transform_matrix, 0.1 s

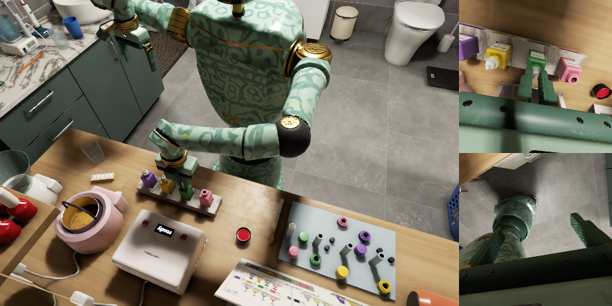R 289 -281 284, 0 0 -100, 0 -100 0, 110. L 519 53 108, 1 0 -100, -21 98 0, 11. Base. Camera 792 431 805, -50 -36 -79, -54 84 -4
right matrix: 1.000 0.000 -0.001 0.289 0.000 -1.000 0.000 -0.281 -0.001 0.000 -1.000 0.284; gripper: 0.110
left matrix: -0.977 -0.212 0.008 0.519 -0.212 0.977 0.002 0.053 -0.009 0.000 -1.000 0.108; gripper: 0.011
base: 0.000 0.000 0.000

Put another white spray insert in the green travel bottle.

left matrix: -0.977 -0.212 0.008 0.519 -0.212 0.977 0.002 0.052 -0.008 0.000 -1.000 0.107; gripper: 0.022
